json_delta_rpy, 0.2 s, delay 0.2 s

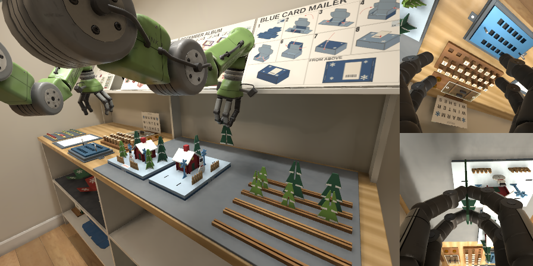R 596 -110 201, 0 20 -98, -100 0 0, 0, tips 18 -5 146, 18 7 146, -18 5 145, -18 -4 146. L 412 465 235, 16 13 -98, -53 85 2, 85, tips 18 50 147, 18 -51 146, -18 -51 146, -18 51 146. Base. Camera 36 -446 348, 75 61 -27, 62 -78 -5

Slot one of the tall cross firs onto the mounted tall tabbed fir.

{"right": {"position": {"x": -0.6, "y": 45.5, "z": 13.4}}, "left": {"position": {"x": 0.1, "y": 0.3, "z": -0.2}}}
